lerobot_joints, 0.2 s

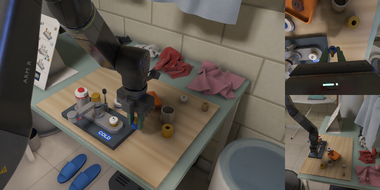R joints -19 46 95 0 38 16, 518 92 79, 0 0 -100, 6 -100 0, 26. Torso joints 484. Base. Camera 119 -284 619, 59 52 -61, 66 -75 1
{"j1.pos": -19.3, "j2.pos": 46.5, "j3.pos": 95.3, "j4.pos": -0.2, "j5.pos": 38.0, "j6.pos": 16.1, "grip.pos": 24, "t1.pos": 484.2, "forward.pos": 0.0, "left.pos": 0.0, "turn_left.pos": 0.0}

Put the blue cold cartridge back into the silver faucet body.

{"j1.pos": -24.5, "j2.pos": 43.5, "j3.pos": 95.8, "j4.pos": 0.1, "j5.pos": 40.7, "j6.pos": 21.0, "grip.pos": 17, "t1.pos": 484.1, "forward.pos": 0.2, "left.pos": 0.2, "turn_left.pos": 0.0}
